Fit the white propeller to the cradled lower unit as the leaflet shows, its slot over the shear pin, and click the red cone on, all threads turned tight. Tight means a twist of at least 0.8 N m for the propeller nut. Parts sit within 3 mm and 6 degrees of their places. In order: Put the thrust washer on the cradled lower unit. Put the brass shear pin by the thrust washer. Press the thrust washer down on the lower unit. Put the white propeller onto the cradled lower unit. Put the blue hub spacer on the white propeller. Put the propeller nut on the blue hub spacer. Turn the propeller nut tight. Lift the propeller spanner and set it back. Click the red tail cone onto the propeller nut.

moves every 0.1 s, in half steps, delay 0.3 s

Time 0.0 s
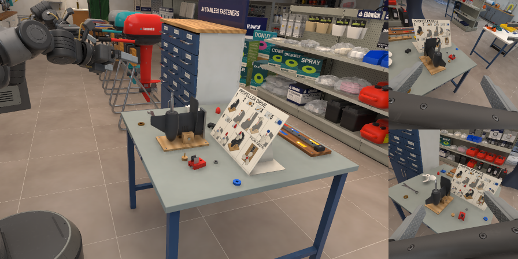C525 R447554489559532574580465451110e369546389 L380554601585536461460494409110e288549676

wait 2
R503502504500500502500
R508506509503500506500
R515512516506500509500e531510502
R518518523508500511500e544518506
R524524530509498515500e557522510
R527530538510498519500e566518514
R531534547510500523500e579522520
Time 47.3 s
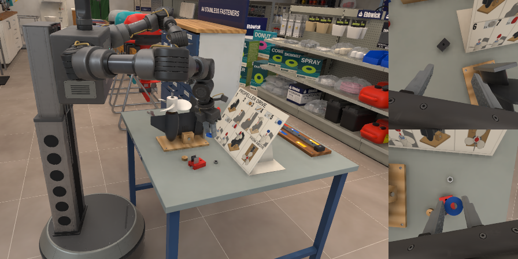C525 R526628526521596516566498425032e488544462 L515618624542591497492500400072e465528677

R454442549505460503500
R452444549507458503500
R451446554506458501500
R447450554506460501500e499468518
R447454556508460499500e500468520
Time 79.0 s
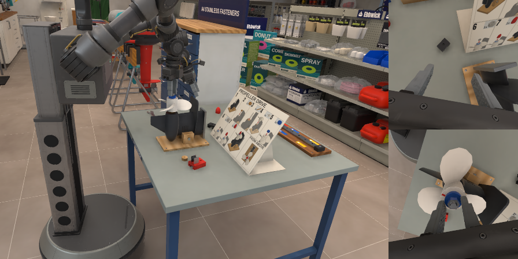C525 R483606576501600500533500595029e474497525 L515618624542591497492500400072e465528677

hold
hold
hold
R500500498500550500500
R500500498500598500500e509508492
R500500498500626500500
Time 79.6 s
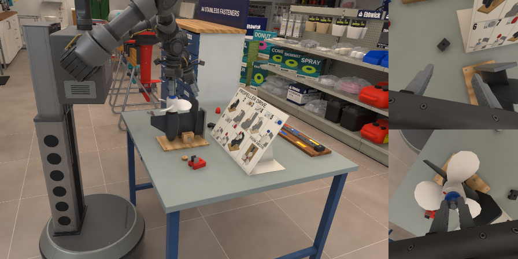C525 R483606576501600500525500597018e474497525 L515618624542591497492500400072e465528677

R500500498500626500500
R500500498500630500500e516514489
R500500498500630500500
R500500498500628500500
R500500500500628500500e514516489
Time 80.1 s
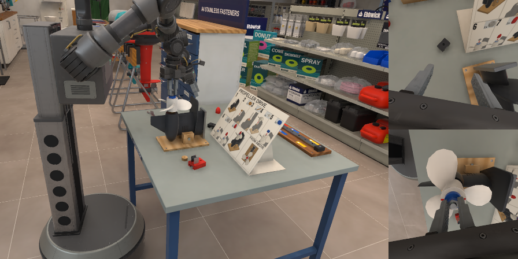C525 R483606576500600499594500535018e477500523 L515618624542591497492500400072e465528677

R500500500500628500500
R500500500500630500500
R500500498500630500500e515516491
R500500498500628500500
R500500498500630500500
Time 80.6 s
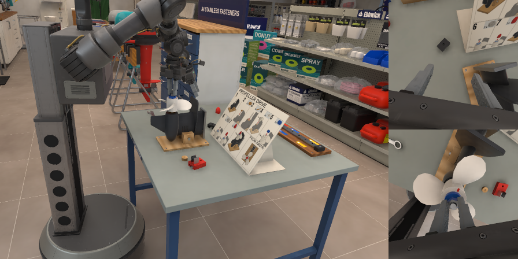C525 R483606576500600499582500442018e480504522 L514618624542591497492500400072e465529677

R502500498500628500500e511516494
R502500498500630500500
R502500498500630500500
R502500498500630500500
R502500498500630500500e508514497
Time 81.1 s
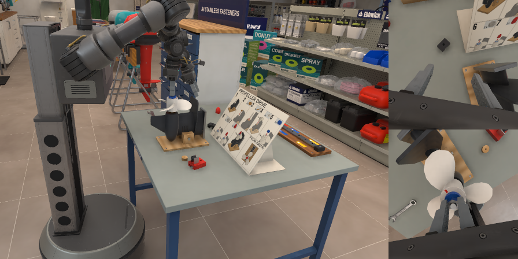C525 R483606576499600500476500403018e484509519 L514618624542591497492500400072e465528677

R502500498498630500500
R502500498498628500500
R500500498500628500500
R500500498500630500500e508512499
R500500498500630500500
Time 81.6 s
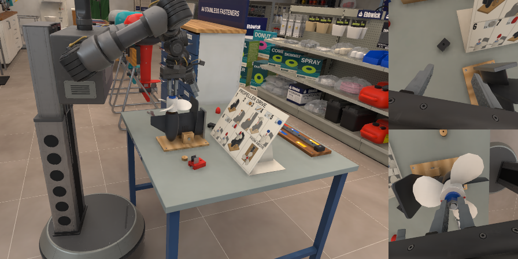C525 R483606576500600501403500477018e487513518 L514618624542591497492500400072e465528677

R500500498500622500500
R500500498500580500500
R500498498500536500511
hold
hold
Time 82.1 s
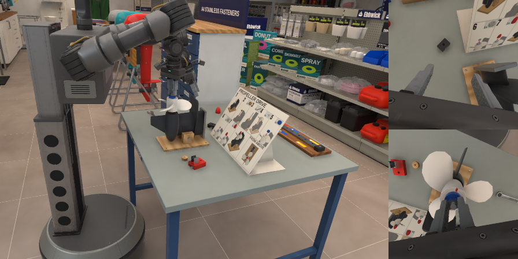C525 R483606576501600501427500568018e489517517 L515618624542591497492500400072e465528677

hold
R500500500500492500500
R500500500500452500500
R500500500500410500500e492486501
R500500500500384500500
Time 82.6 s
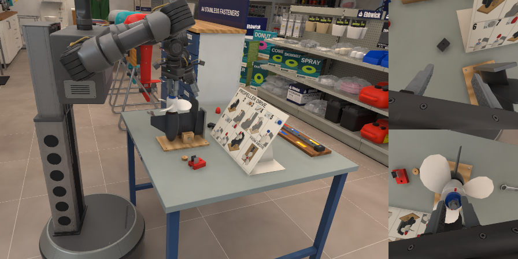C525 R483606576501600501428500570029e489517517 L515618624542591497492500400072e465528677

R498500500500378500500
R498500500500376500500e489482506
R500500500498374500500
R500498500500376500500
R500498500500376500500
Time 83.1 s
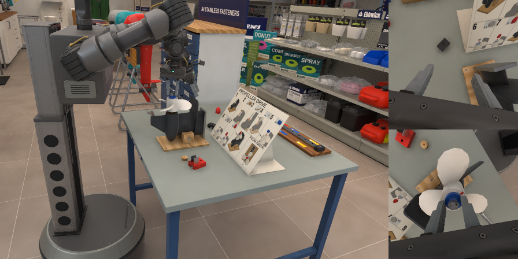C525 R483606576500600501401500487029e487514517 L515618624542591497492500400072e465528677

R500500500500376500500e487482506
R500500498500376500500
R498498500500376500500
R500498500500376500500e487480506
R500500500500376500500
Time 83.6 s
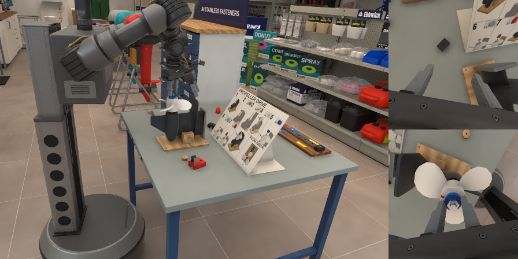C525 R483606576499600500462500408029e484509519 L515618624542591497492500400072e465529677

R500500500500376500500
R500500500500376500500e487482506
R500500500502376500500
R500500498500376500500
R500498498500376500500e485482507
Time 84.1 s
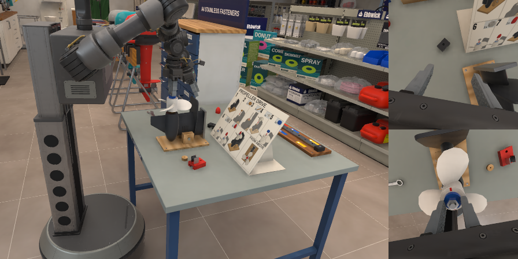C525 R483606576500600499561499420029e481505521 L515618624542591497492500400072e465528677

R500498500500374500500
R500500500500384500500
R500500500500424500500
R500500500500466500471
hold
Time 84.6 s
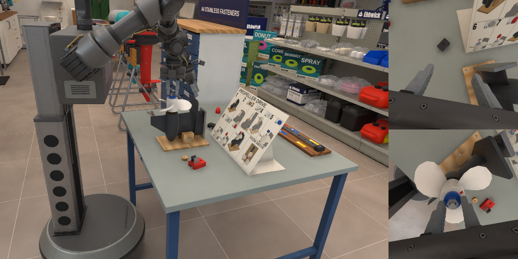C525 R483606576500600499600500503029e478502522 L515618624542591497492500400072e465528677

hold
hold
hold
hold
hold
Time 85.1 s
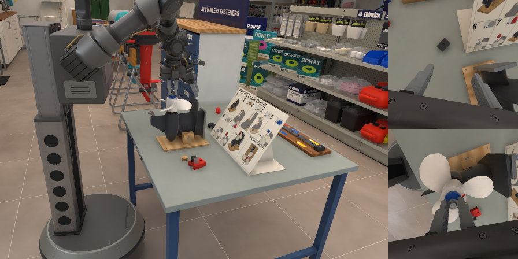C525 R483606575500600499596500527018e478501523 L515618624542591497492500400072e465528677

hold
R500500500500548500500e502502498
R500500500500596500500
R500500500500624500500
R500500500500628500500e515514491
R500500500500628500500
R502500500500628500500
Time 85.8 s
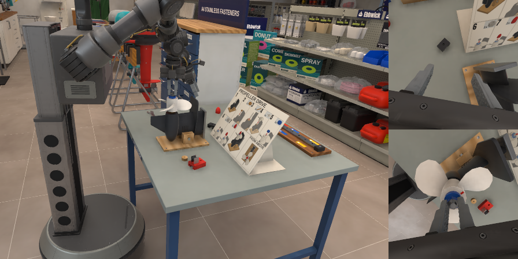C525 R483606575500600499597500476018e479503522 L514618624542591497492500400072e465528677

R502500500500630500500e513516492
R502500500500628500500
R502500500500628500500
R502500500500628500500
R502500500500628500500e511516492
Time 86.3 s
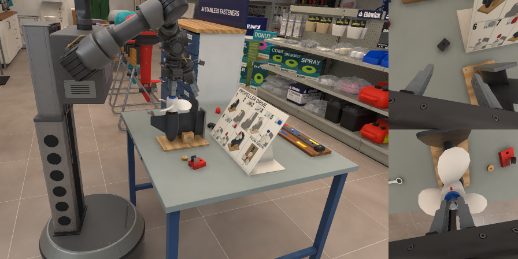C525 R483606576499600500525500403018e482507520 L514618624542591497492500400072e465528677

R502500498500628500500
R502500498500628500500
R502500498500624500500e509514494
R502500498500604500500
R502500498500580500500
